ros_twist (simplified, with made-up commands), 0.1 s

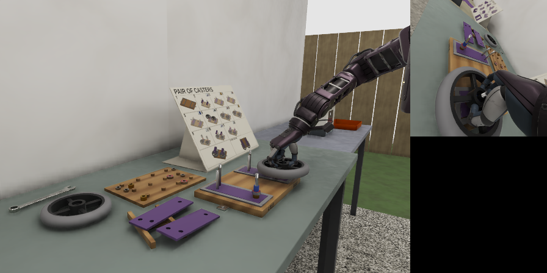R 386 -128 50, 2 -1 -100, 65 76 0, 19, tips 14 18 90, 15 60 92, 6 38 53, -9 35 47, -18 35 43. Base. Camera 117 642 307, 56 -80 -21, -82 -58 1

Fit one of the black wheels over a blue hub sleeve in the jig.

twist: {linear: {x: 0.000, y: 0.000, z: 0.000}, angular: {x: 0.00, y: 0.00, z: 0.00}}
gripper: {position: 0.022}
thumb: {thumb_x: 0.000, thumb_y: -0.029, thumb_z: -0.001}
index: {index_x: 0.000, index_y: 0.023, index_z: 0.001}
middle: {middle_x: 0.000, middle_y: 0.000, middle_z: 0.000}
ring: {ring_x: 0.000, ring_y: 0.000, ring_z: 0.000}
little: {little_x: 0.000, little_y: 0.000, little_z: 0.000}
cmd_vel: {linear: {x: 0.000, y: 0.000}, angular: {z: 0.00}}
